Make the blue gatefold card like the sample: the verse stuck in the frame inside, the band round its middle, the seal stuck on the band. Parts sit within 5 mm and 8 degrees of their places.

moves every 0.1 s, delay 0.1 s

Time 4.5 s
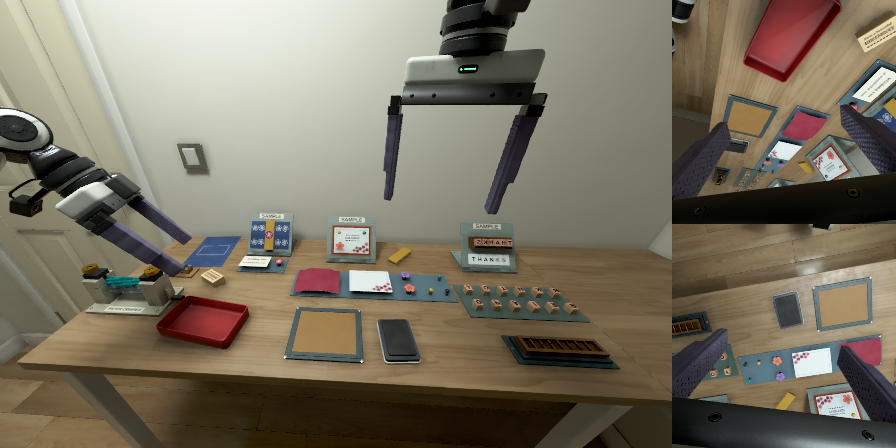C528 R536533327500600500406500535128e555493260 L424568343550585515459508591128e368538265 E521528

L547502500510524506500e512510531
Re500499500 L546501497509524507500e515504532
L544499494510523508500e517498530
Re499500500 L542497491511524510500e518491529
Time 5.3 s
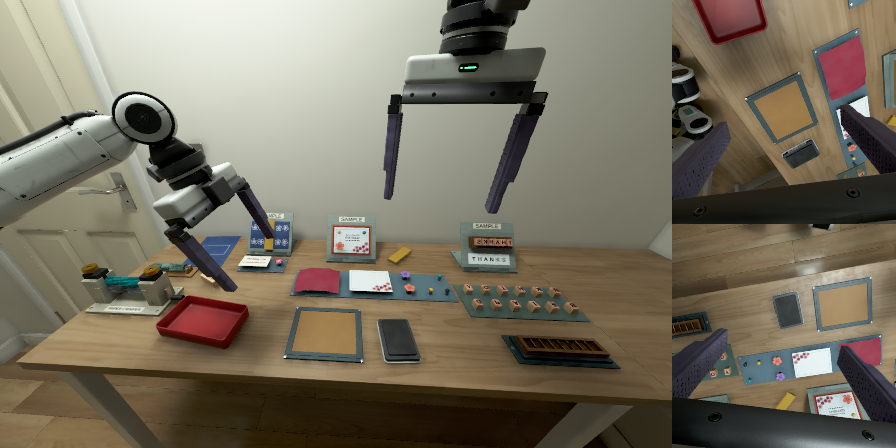C528 R536532327500600500406500535128e554493260 L460568338531594510532480593128e381536291 E521528

L513497490508516516500e520472514
L507497492508514517500e518472510
L502496494509513517500e519472507
L498494496509511517500e517472503
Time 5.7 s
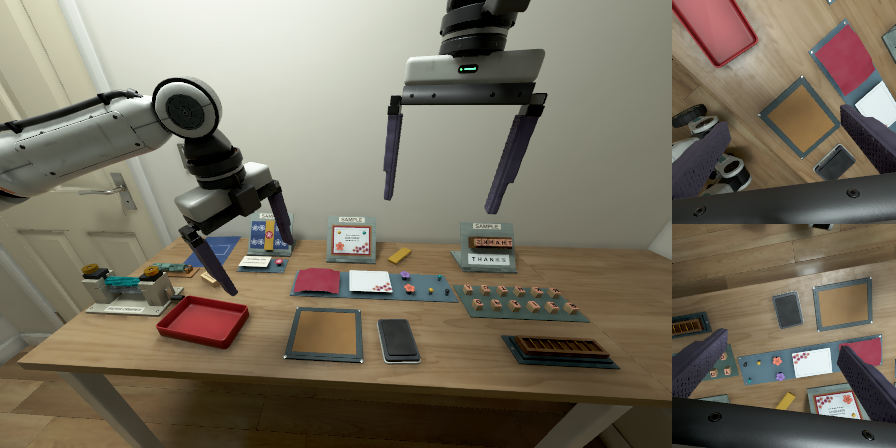C528 R536533327500600500406500535128e555493260 L465567334509598518558480579128e390524298 E521528

L495492497508509516500e515472500
L493491499508507515500e514473497
L491491501508506515500e513474495
L489491501507505514500e512477494
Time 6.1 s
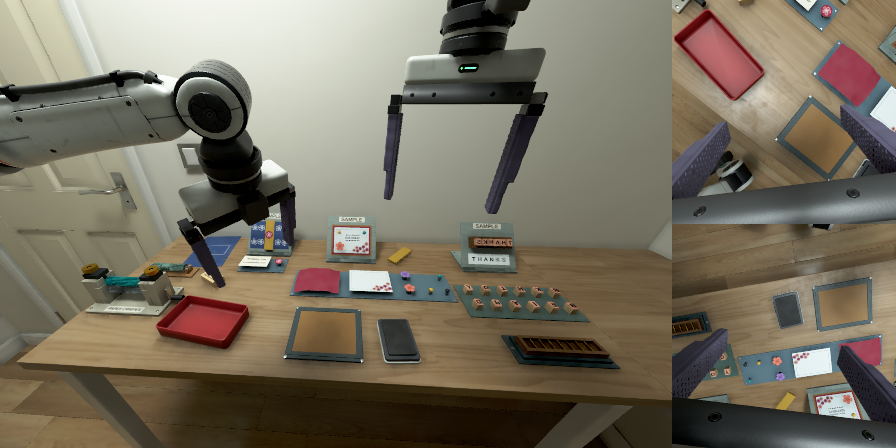C528 R536532327500600500406500535128e555493260 L462563333488594531572487568128e397512298 E521528

L489490501506504512500e510480494
L490490501506503511500e509481493
L491490501505502510500e508483493
L492491500504501508500e507487494
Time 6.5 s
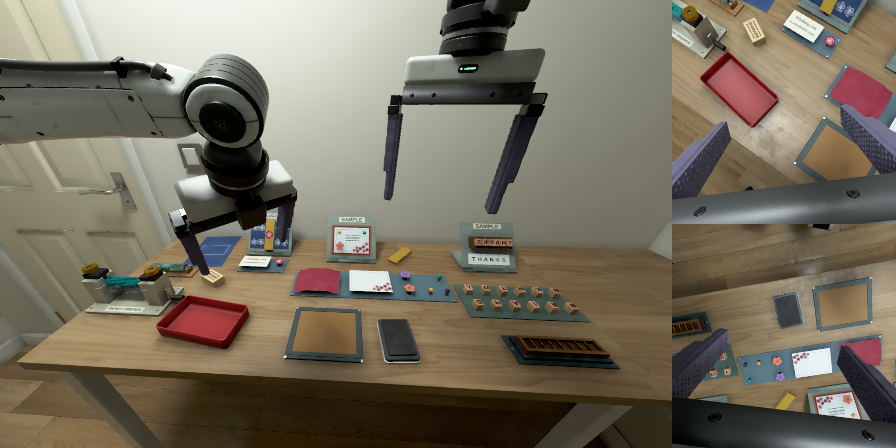C528 R536532327500600500406500535128e555493260 L457559334472587541578495563128e401502295 E521528

L493493500503501506500e505490495
L494495501502500505500e503492496
L496497501502500503500e503494497
hold
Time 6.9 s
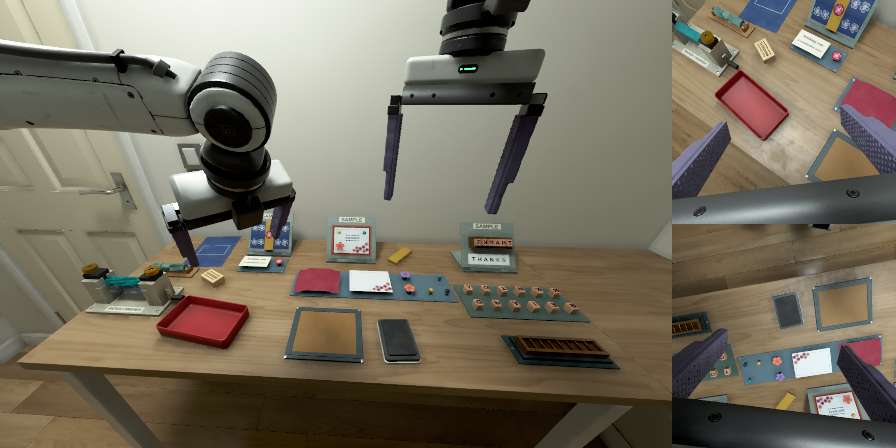C528 R536533327500600500406500535128e555493260 L455556334465583544578500562128e404498293 E521528

L499499500
hold
hold
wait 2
Re504504503 L500500500500500501500
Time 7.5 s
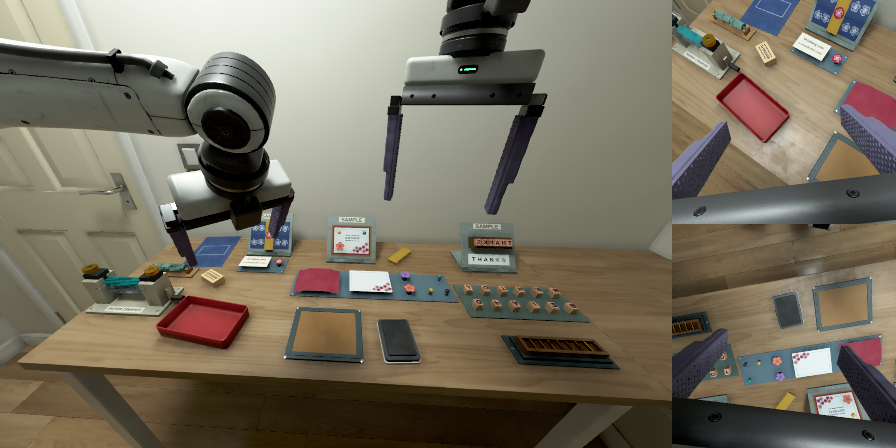C528 R536533327500600500406500535128e555493260 L454556334465582545578500562128e404497292 E521528

hold
Re507506504 L501500500500500500500
hold
Re506507505
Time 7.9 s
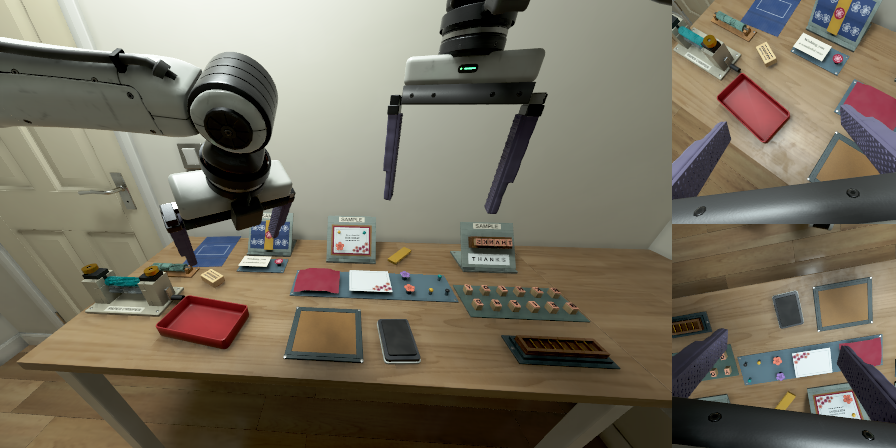C528 R536532327500600500406500535128e557494261 L454556334464582545578500562128e404497293 E521528

hold
hold
hold
hold
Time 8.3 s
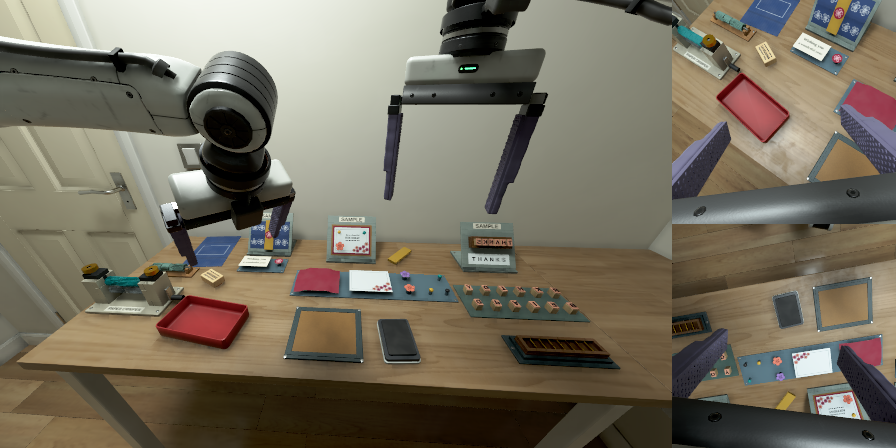C528 R536533327500600500406500535128e558496262 L454555334464582545578500562128e404497293 E521528

B502500495
B509500483
B518500468
R503502502 L502501502 B525499454
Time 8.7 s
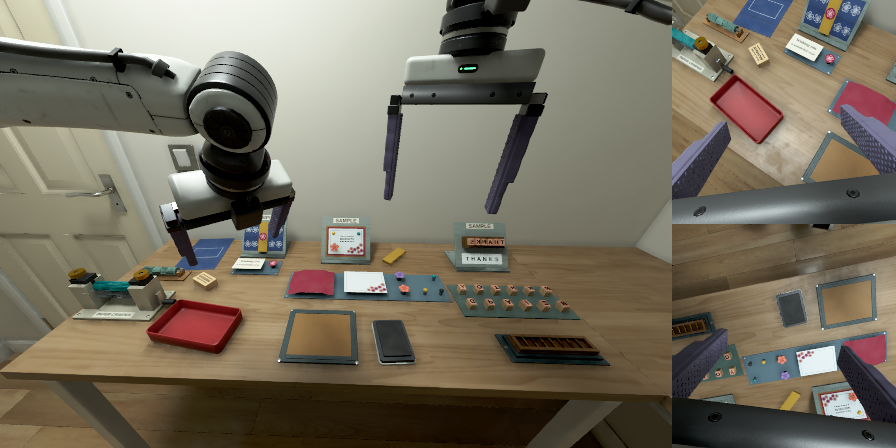C528 R536532327500600500406500535128e558496263 L454555334465582545578500562128e403497291 E521528

L502501502 B531498443
R502500499 B535498435
B536498432
B535498434
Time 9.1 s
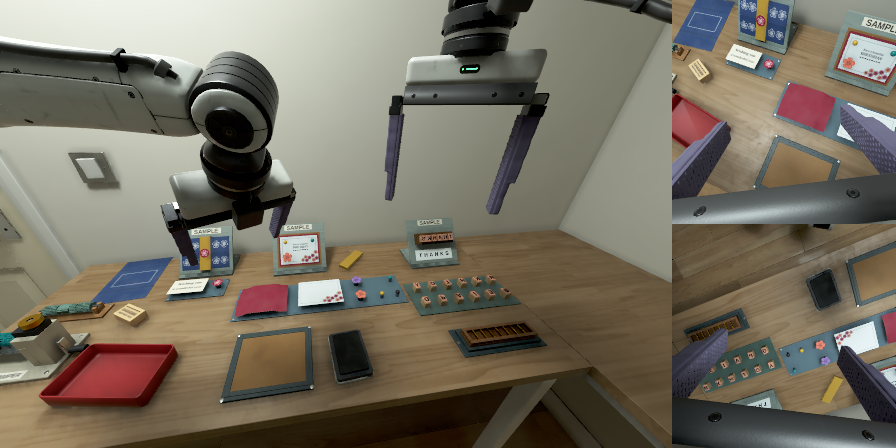C528 R537533327500600500406500535128e557496262 L455556334464582545578500562128e401497288 E521528

B532498440
B527498449
B521499461
B513500476
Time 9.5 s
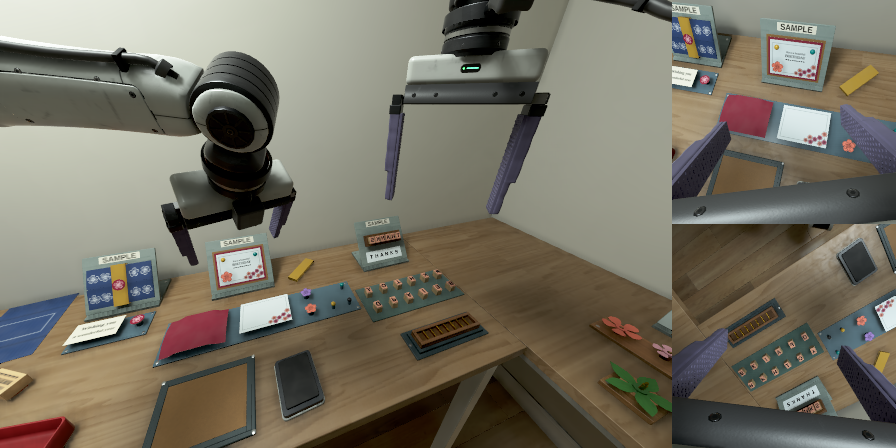C528 R537533327500600500406500535128e558496262 L454556334464582545578500562128e402497290 E521528

R498499500 B504500491
R497499499 L498500498
hold
hold
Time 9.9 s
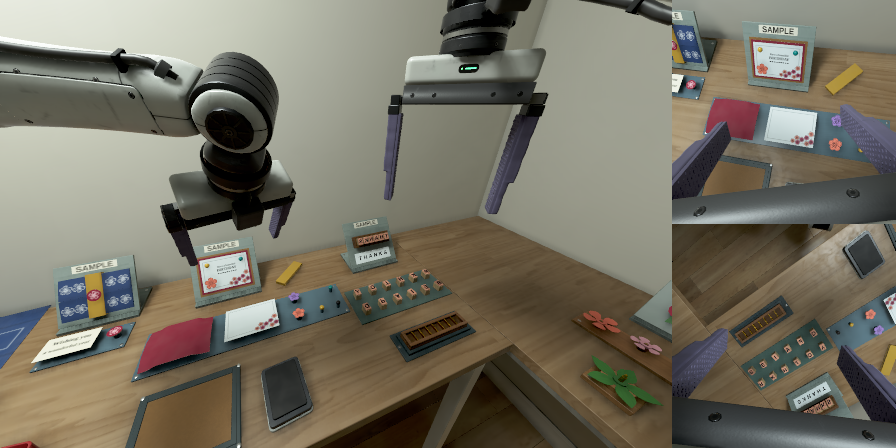C528 R536532327500600500406500535128e559496263 L454556334464582545578500562128e405497293 E521528

hold
hold
hold
R504504498500513500495 L501511512500497500500
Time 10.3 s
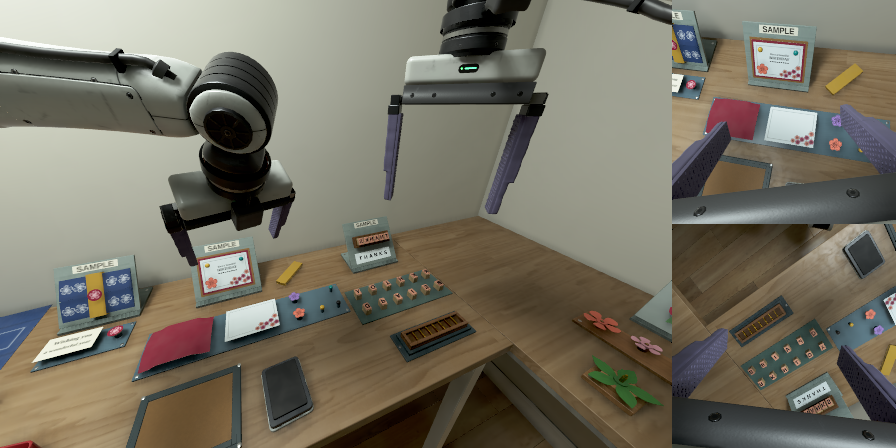C528 R536532327500600500406500535128e558496262 L454556334464582545578500562128e404497293 E521528

R509508496500527500490 L502522526500493500500
R511510496500531500500 L502528533500492500500
R510510495500531500484 L502530535500491500500
R509509495500531500500 L502531536500491500500e522510519
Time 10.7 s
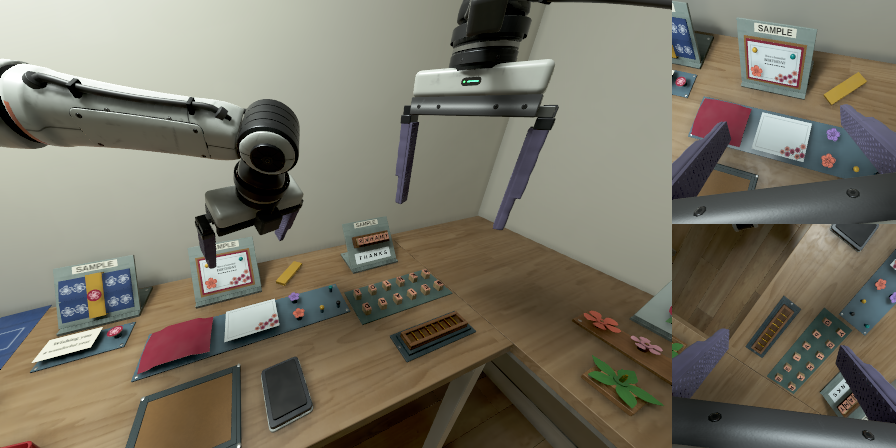C528 R540536325500600500426500568114e565494260 L455565345460582541572500570128e408500298 E521528

R510509495500531501495 L502531537501491500497e523510518
R510510495500532501500 L503531537501491500500
R510509495500532500495e509494491 L503531537501491500496
R510509495500531500500e507494491 L502531537501491499500e522526521
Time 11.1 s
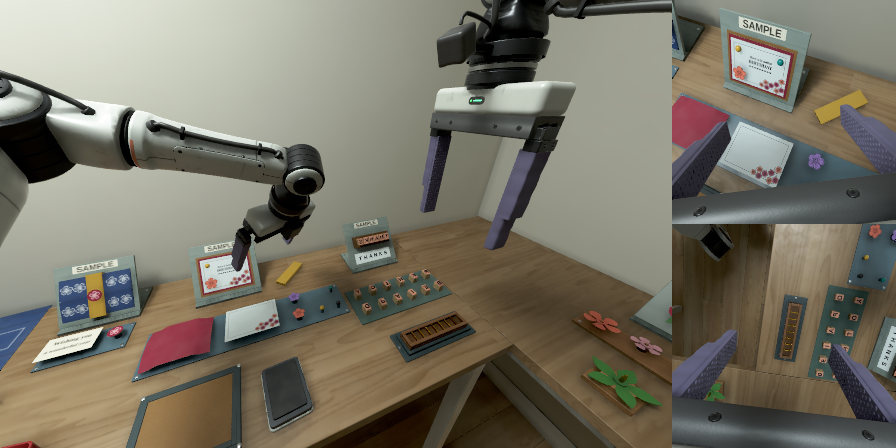C528 R544540323500600500467500594102e572492257 L456579362454582534560501580128e419505307 E521528

R509509495500531500495e508495492 L502531537501491499500e522530520
R509509496500531500500e508495493 L503531536501491500500
R511510495500531500495e507495492 L503531536501491500500
R510509495500531501500e507495492 L503531537501491499500e532534513
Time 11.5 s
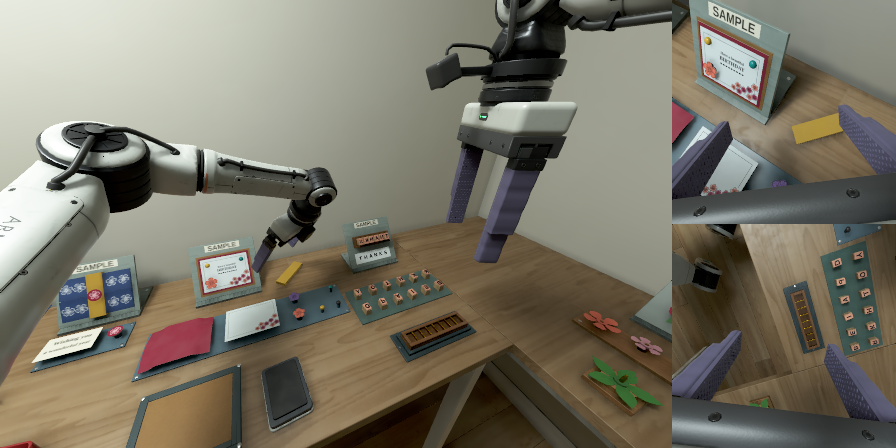C528 R548545321500600500515500599092e576490253 L456593378449582527548501588124e431517316 E521528

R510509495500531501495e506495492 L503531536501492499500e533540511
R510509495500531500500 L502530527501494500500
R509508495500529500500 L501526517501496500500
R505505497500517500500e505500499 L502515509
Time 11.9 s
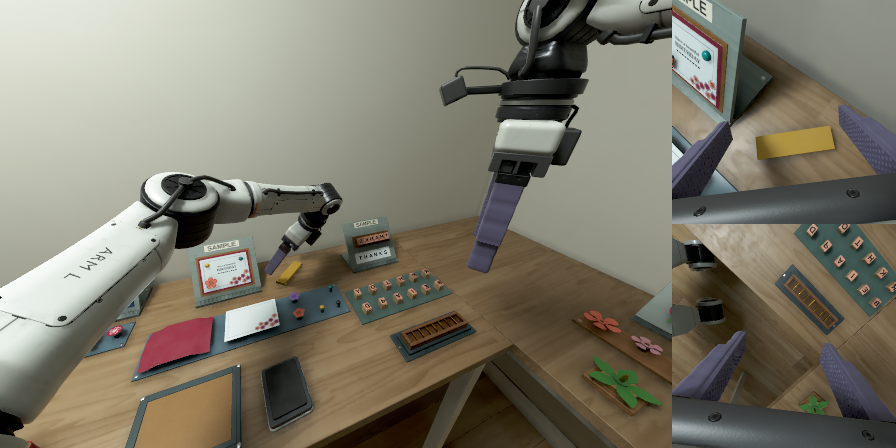C528 R553548319500600500559500581087e578487248 L457607391446582520537501593124e445532320 E521528

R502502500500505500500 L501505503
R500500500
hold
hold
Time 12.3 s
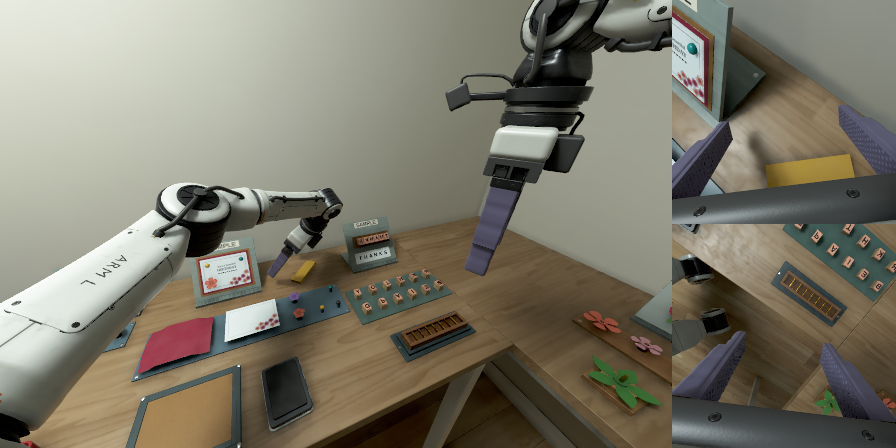C528 R554549319500600500566500575087e580487248 L457609392446582521536500593124e448536321 E521528

hold
L507493501
L515487502
L526490503
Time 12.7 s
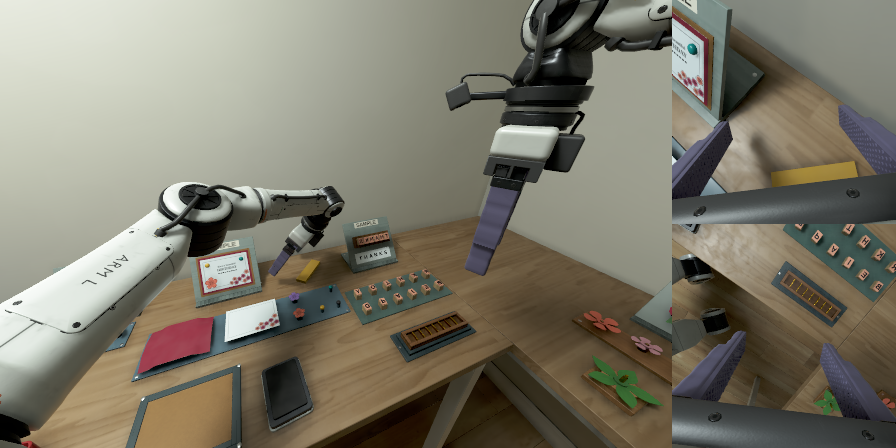C528 R554549319500600500566500575087e580487248 L459607393447582521536500593124e449536320 E521528

L532498503
L526507502
L514512501
L505509501
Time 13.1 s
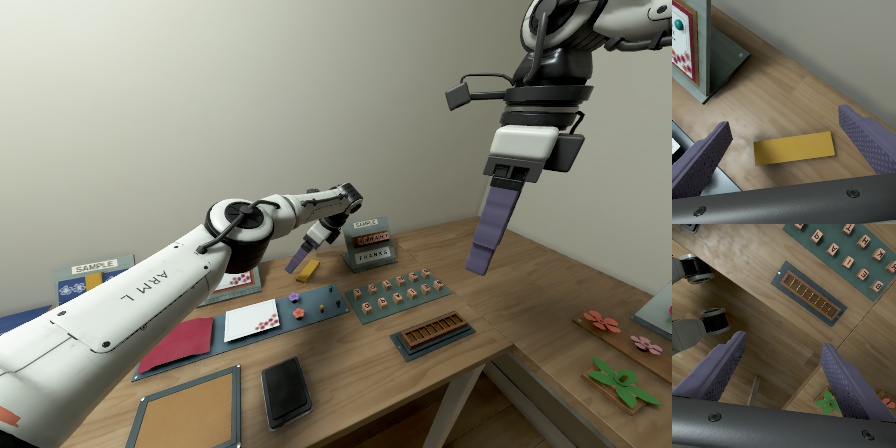C528 R554549319500600500566500575087e580487248 L470607394447582521536500593124e464541318 E521528

hold
hold
L500500500
hold
L500502500
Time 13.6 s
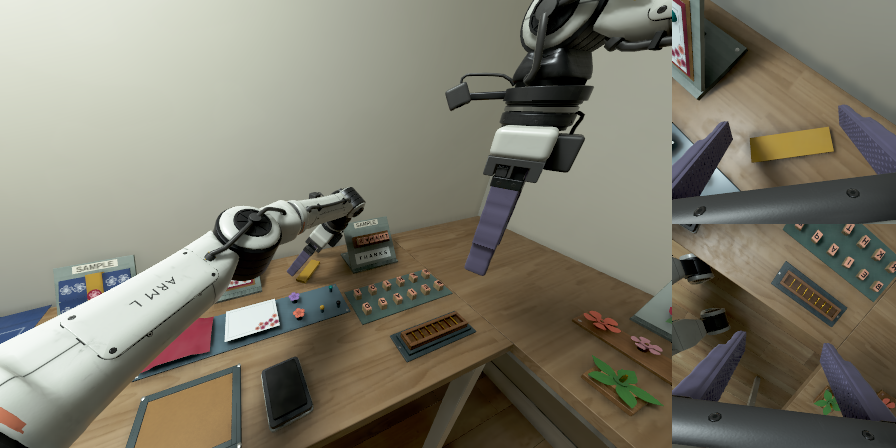C528 R554549319500600500566500575087e580487248 L471609394447582521536500593124e467544317 E521528

L502509501500499500500
L504517501
L503519500
L500515499
